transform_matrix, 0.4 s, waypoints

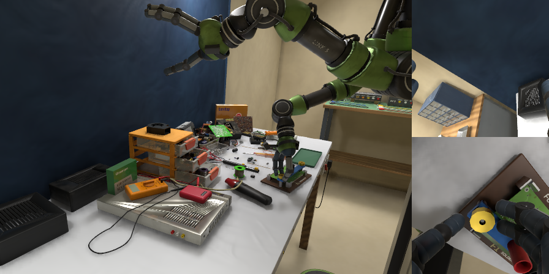R 341 24 58, 1 0 -100, 60 -80 1, 32, tips 0 -25 145, 12 24 146, -12 24 146. L 561 444 495, 93 35 -9, 12 -54 -83, 126, tips 0 75 145, 12 -74 147, -12 -74 147. Base. Camera 170 945 475, 45 -84 -30, -87 -49 3
right matrix: 0.798 0.602 0.007 0.341 0.602 -0.798 -0.003 0.024 0.004 0.006 -1.000 0.058; gripper: 0.032; thumb: 0.000 -0.025 0.145; index: 0.012 0.024 0.146; middle: -0.012 0.024 0.146
left matrix: 0.340 0.124 0.932 0.561 -0.767 -0.537 0.351 0.444 0.544 -0.834 -0.088 0.495; gripper: 0.126; thumb: 0.000 0.075 0.145; index: 0.012 -0.074 0.147; middle: -0.012 -0.074 0.147
base: 0.000 0.000 0.000

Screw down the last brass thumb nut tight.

right matrix: 0.798 0.602 0.037 0.341 0.601 -0.799 0.028 0.023 0.047 0.000 -0.999 0.075; gripper: 0.034; thumb: 0.000 -0.025 0.146; index: 0.012 0.025 0.146; middle: -0.012 0.027 0.146
